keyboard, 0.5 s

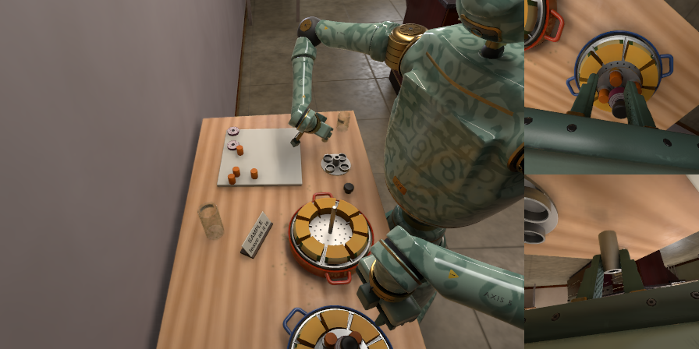R 182 801 911, 48 74 48, -70 0 71, 23. L 172 640 214, 0 100 0, 32 0 -95, 36. Base. Camera 867, -5 75 67, 100 7 0

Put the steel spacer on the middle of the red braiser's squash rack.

R> a10 r55 s95 e7 x10
